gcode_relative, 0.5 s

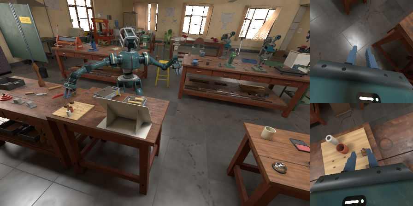R 513 -724 115, 47 -46 -76, -70 -71 0, 32. L 411 534 196, 57 3 -82, 3 -100 -1, 27. Base. Camera 1880 -438 788, -78 36 -52, 38 92 6

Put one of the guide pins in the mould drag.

T1 G91 G1 X-1.1 Y-3.1 Z-0.1 A-0.3 B-0.1 C-0.6 S32.2
